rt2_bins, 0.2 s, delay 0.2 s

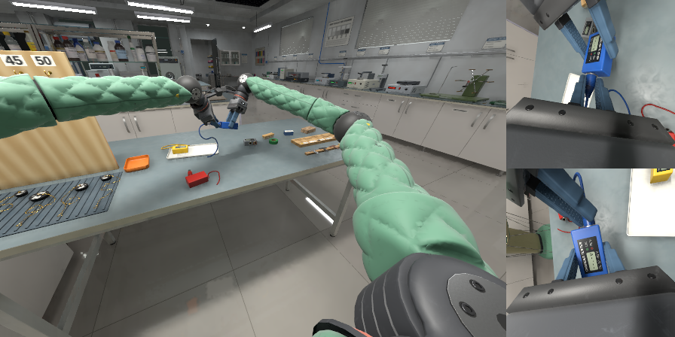R 870 -388 182, -14 57 -81, 98 -5 -20, 45. L 878 -328 197, 39 -56 -73, -80 18 -57, 18. Camera 140 -54 419, 72 -46 -52, -54 -84 0

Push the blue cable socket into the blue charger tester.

0 128 128 128 128 128 128 175 126 131 131 128 128 128 177
